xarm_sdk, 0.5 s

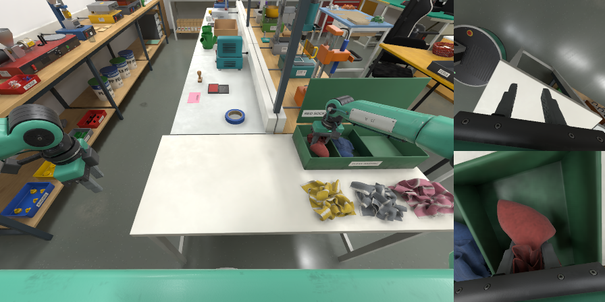R 685 -421 46, 0 1 -100, 6 100 1, 33. L 397 373 197, 1 0 -100, 93 38 1, 40. Base. Head 0 49. Camera 133 0 632, 66 0 -75, 0 -100 0
right.set_servo_cartesian([685.2, -421.3, 45.6, 179.6, 0.1, 176.3])
right.set_gripper_position(252)
left.set_servo_cartesian([397.2, 373.4, 196.7, 179.6, 0.4, 112.2])
left.set_gripper_position(312)
base.move(0.0, 0.0, 0.0)
head.move(-0.1, 48.6)

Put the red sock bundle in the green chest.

right.set_servo_cartesian([685.4, -421.2, 27.6, 179.6, 0.1, 176.3])
right.set_gripper_position(250)
base.move(0.0, 0.1, 0.0)
